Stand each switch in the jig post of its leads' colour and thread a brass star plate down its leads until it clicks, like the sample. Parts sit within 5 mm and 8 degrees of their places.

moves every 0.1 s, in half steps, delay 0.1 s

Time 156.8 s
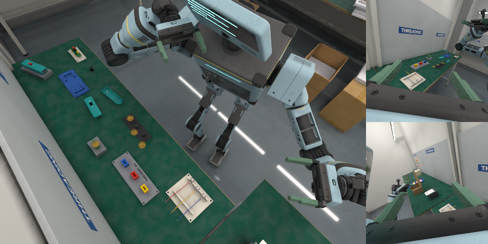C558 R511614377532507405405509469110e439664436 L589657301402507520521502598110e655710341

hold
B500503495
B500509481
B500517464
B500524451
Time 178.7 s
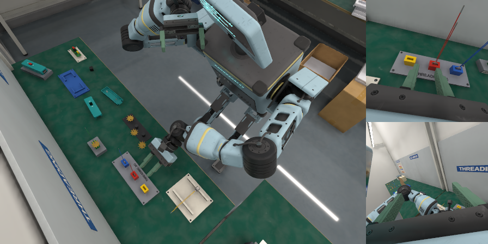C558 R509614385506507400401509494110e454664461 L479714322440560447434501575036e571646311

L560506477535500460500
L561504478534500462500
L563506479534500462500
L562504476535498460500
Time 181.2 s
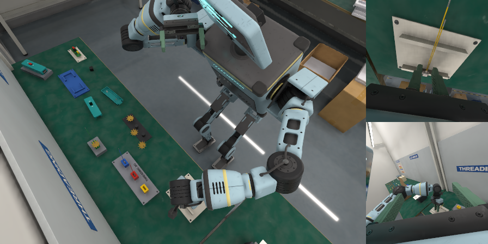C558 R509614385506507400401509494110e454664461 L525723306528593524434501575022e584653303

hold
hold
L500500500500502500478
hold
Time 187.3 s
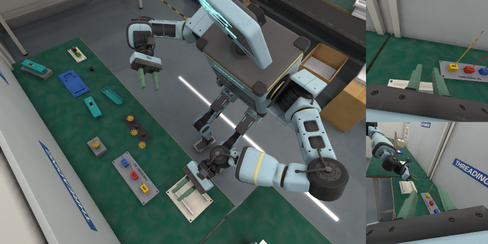C558 R479659382523523405419451469045e461678506 L512704295429550451444501583024e622647296

R461540535491492460500 L575478453505508491500e611520511
R462532522481500450500 L565482459504508493500e592518516
R464526507474510446500 L546488471504506493500e564514514
R465518493470518444500 L527488481502504497500e533504510
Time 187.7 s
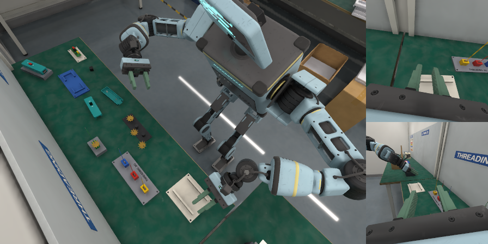C558 R470667388531505405408476469045e468688514 L527700285429556458450500586024e642651299

R467518481472526445500 L513498489
R473518471475530447500
R478516462482534451500
R482516460492534458500 L500500500
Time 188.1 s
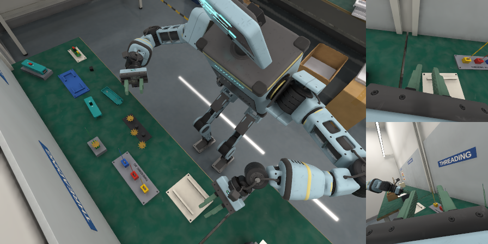C558 R464671383507477403401513490045e473702510 L530699283429558460451500587024e644651300

R483522465505532468500e463452481
R484532472517528475500e460442482
R484544475528522479500
R487552479537516484500
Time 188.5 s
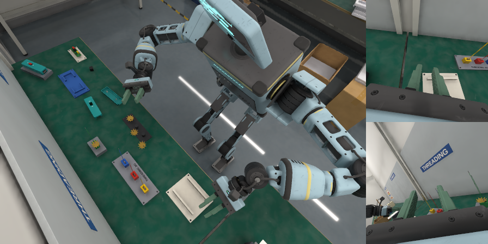C558 R461677376480484403407535514045e465691505 L530699283429558460451500587024e644651300

R487554486544510488500
R491556492550504489500
R489556498552502490500
R490554506552502490500
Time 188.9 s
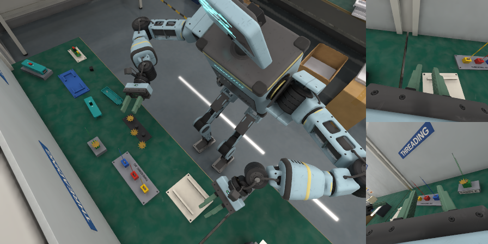C558 R458688373473519406412534532045e459676501 L530699283429558460451500587024e644651300

R492554509554500490500
R492552514558498487500
R493550519561498487500
R493548524565496487500
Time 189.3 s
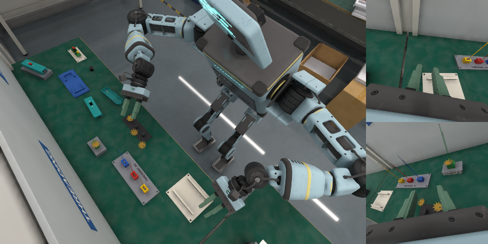C558 R455700376475558422414523545045e455665494 L530699283429558460451500587024e644651300

R495544529567494483500
R496540535568494482500
R497536537566492482500
R495530536561492482500
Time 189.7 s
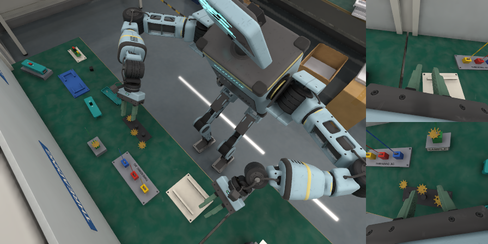C558 R452710383485591460414508550045e453658480 L530699283429558460451500587024e644651300

R496522530548494484500
R499514522534496489500
R500508512517498494500
R500504504
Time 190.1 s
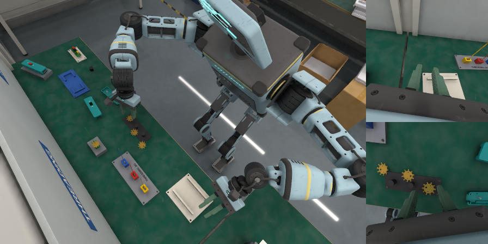C558 R452714389495599491412500548045e453657471 L530699283429558460451500587024e644651300

R500502500502500501500
hold
hold
R499504502
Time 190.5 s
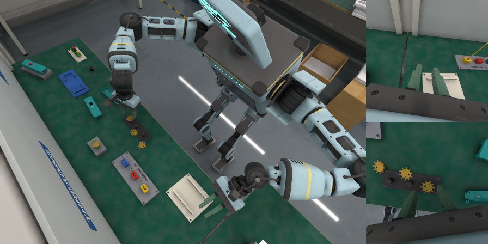C558 R452714389496600493412500548045e453657471 L530699283429558460451500587024e644651300

R499510502
R500520500e500502500
R500526500
R500526500
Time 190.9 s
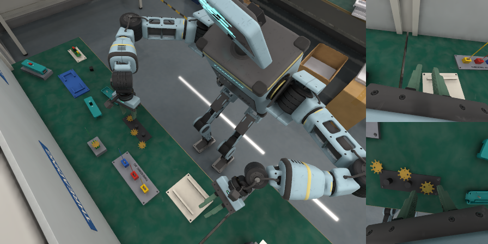C558 R452717389496600493412500548045e453658471 L530699283429557460451500587024e644651300

R499526502
R500518500
R500512500
hold
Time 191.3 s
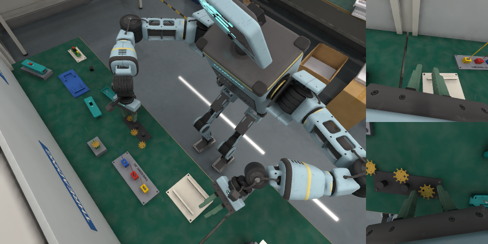C558 R452722389496600492412500548045e453660471 L530699283429558460451500587024e644651300

hold
R500500500500500500460
R500500500500500500460
R500500500500500500460
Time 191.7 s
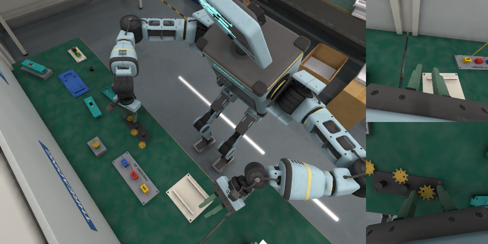C558 R452723390496600493412500548037e453660471 L530699283429558460451500587024e644651300

R500500500500500500490
R500500500500500500490
R500500500500500500490
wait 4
R500494500500504500500
R500488500500512500500
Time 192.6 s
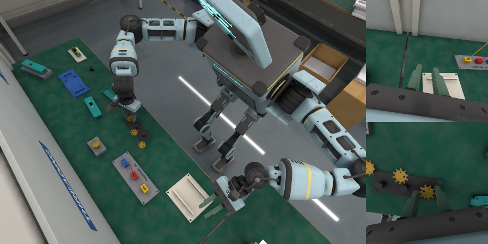C558 R452722390496600493413500549035e453660471 L530699283429558460451500587024e644651300

R500486500500528500500
R500488500501546498500
R500494500501562498500e501488491
R497498501501572498500
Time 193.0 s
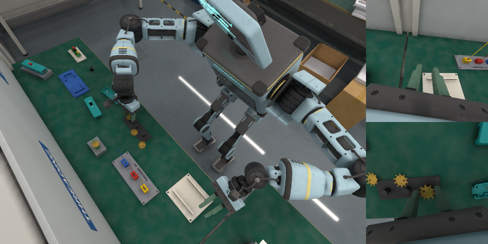C558 R451720390494600494434500575035e453658470 L530699283429558460451500587024e644651300

R497500501503576499500
R499502502503576499500
R500502500500576500500
R500500500500576500500
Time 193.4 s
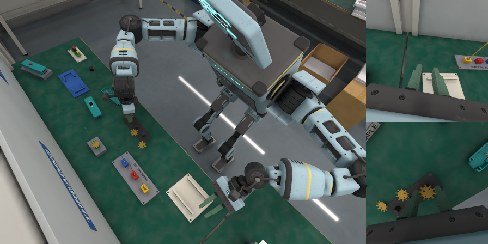C558 R451720390492600498486500599035e453658468 L530699283429558460451500587024e644651300

R499500502501576498500e501498491
R499500502501576498500
R500500500502576501500
R500500500502576501500e502496489
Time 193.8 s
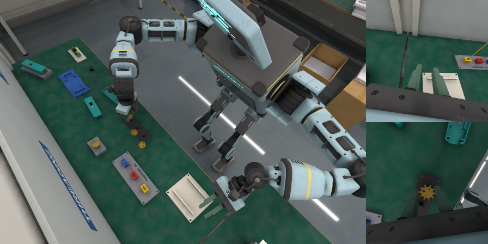C558 R451720390492600503543501590035e453658466 L530699283429558460451500587024e644651300

R497502501501576498500
R497500501501576498500
R500502500500576500500
R500500500500576500500e501498491
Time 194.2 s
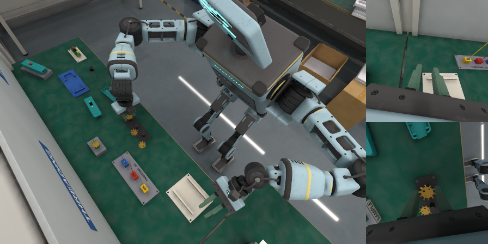C558 R451720390495600506586501551035e453659464 L530699283429558460451500587024e644651300

R499502502503576499500
R500500500502574501500
R500502500500568500500
R499504502500560500500e500500500
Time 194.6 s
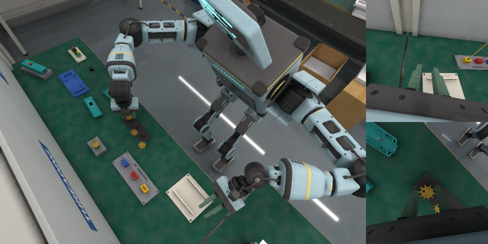C558 R451720390498600508600502498035e453659463 L530699283429558460451500587024e644651300

R499510502501540498500
R500512500500522500500
R500510500
R500506500500502500500
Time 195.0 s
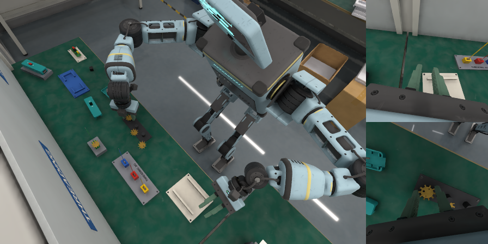C558 R450722390500600508597502478035e453660463 L530699283429558460451500587024e644651300

hold
hold
R500502500500500500512
hold
hold
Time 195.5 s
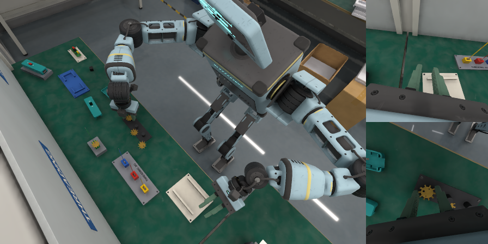C558 R451723390500600508597502477047e453660463 L530699283429558460451500587024e644651300

hold
R500500500502494501500
R500500500504486500500
R500500500509476501500
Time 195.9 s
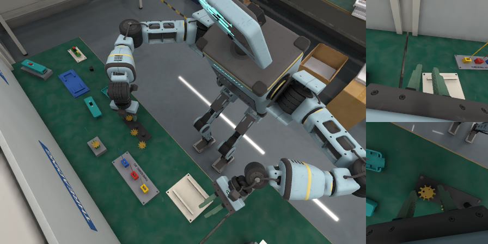C558 R451723390500600509598502481047e453660462 L530699283429558460451500587024e644651300

R500500500514462499500
R500500500516450500500
R499500502518446501500e506490469
R500502504520444505500
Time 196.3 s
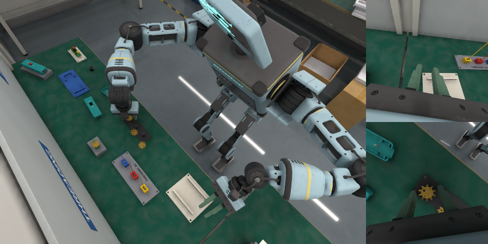C558 R450723390495598520599502512047e454659456 L530699283429558460451500587024e644651300

R499502502519442507500
R497500501518444508500
R497498501517444510500e507484476
R497500501516444512500
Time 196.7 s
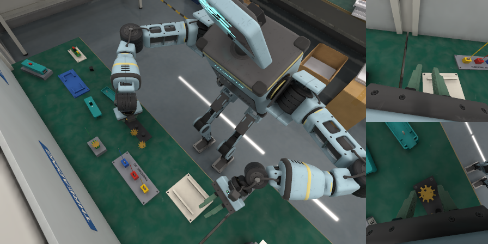C558 R450723391479593529585502553047e456657451 L530699283429558460451500587024e644651300

R497500501514444515500
R497500501513444517500
R498500499512444516500e501482503
R497500498509446517500
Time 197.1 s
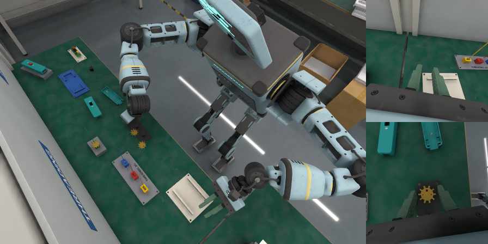C558 R449723391457586526554502584047e456654450 L530699283429558460451500587024e644651300

R497498498507446520500
R497500498504444521500
R497498498504444521500
R497498498501446522500e493484528
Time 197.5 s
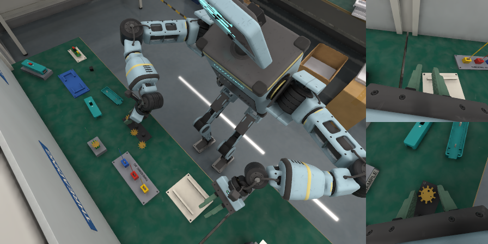C558 R449722390437577507513502599047e456651454 L530699283429558460451500587024e644651300

R498498496498446520500
R498498496497444521500
R498498496494444522500
R498498496492446518500
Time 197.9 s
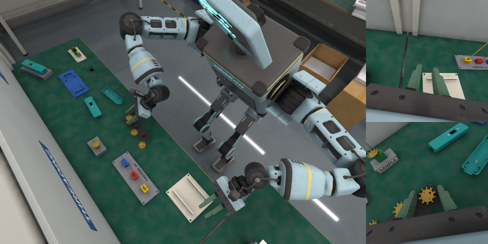C558 R448722390429566477470501596047e454649463 L530699283429558460451500587024e644651300

R499498495490448517500e491526580 Le500498500
R499496497491456516500e495542580
R500498500494470510500
R498498499496482507500
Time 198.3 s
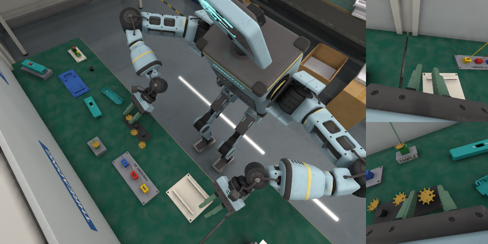C558 R449721389435556449439500579047e453655479 L530699283429557460451500587024e644651300

hold
hold
R500500500
hold
R503498499
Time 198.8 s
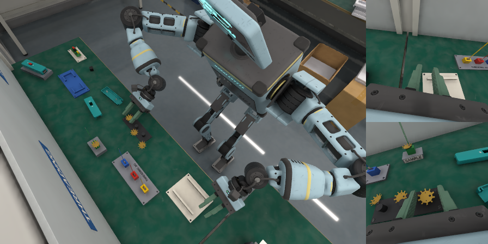C558 R449721389437554445434500575047e453655480 L530699283429558460451500587024e644651300

R504496498501500498500
R504496498
hold
hold
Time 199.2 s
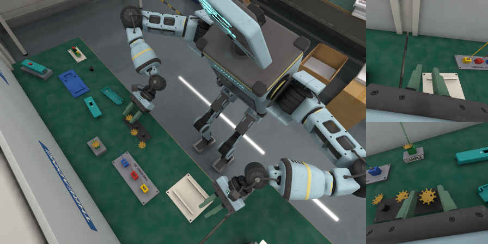C558 R450721388437555445434500575047e453655480 L530699283429558460451500587024e644651300

R500500500500500500460
R500500500500500500460
R500500500500500500460
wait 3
R500500500500500500460
R500500500500500500490
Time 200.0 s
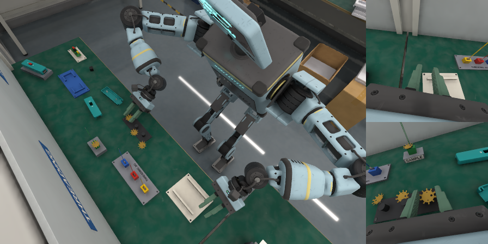C558 R450721388437555445434500575035e453655480 L530699283429558460451500587024e644651300

R500500500500500500490
R500500500500500500490
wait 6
R502490497
R505478491
R512466479
R519460463
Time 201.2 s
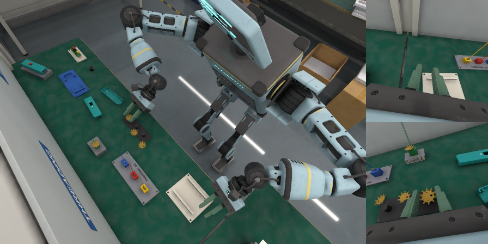C558 R450718387437555445435500576035e453652478 L530699283429558460451500587024e644651300

R528458443
R535458428
R541458417
R544462415
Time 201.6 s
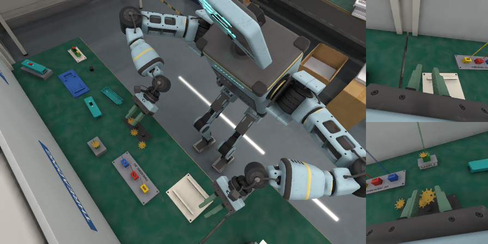C558 R457708374437555445435500576035e455647462 L530699283429558460451500587024e644651300

R544464415
R543464414499498497500
R543462414e532480419
R543464414e540478419 Le503504499
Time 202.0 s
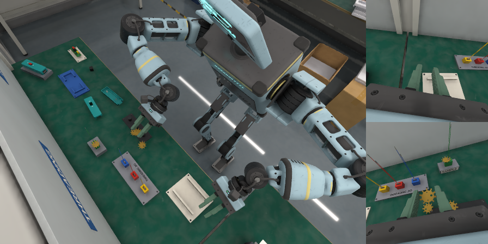C558 R466700354437555445434501575035e460643443 L530699283429558459451500587024e644650300

R544464415
R543466417
R543460414 L500496500500500500500
R542464416
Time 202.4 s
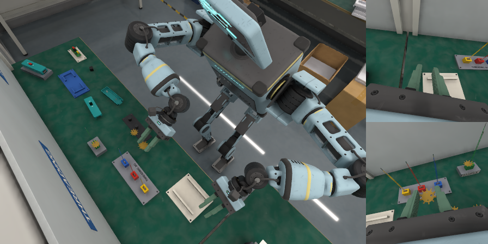C558 R476692335437555445434500575035e471641426 L530699283429558460451500587024e644651300

R535468419 L500500500
R528472424
R517476434499500497500
R504484449
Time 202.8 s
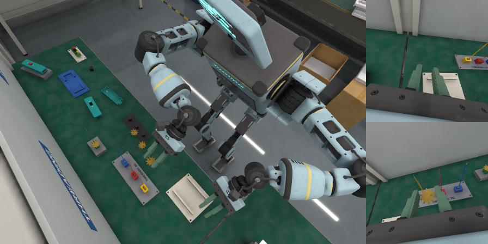C558 R483685317437555445435501576035e482641413 L530699283429558460451500587024e644651300

R494492466
R489498482
hold
R498500499
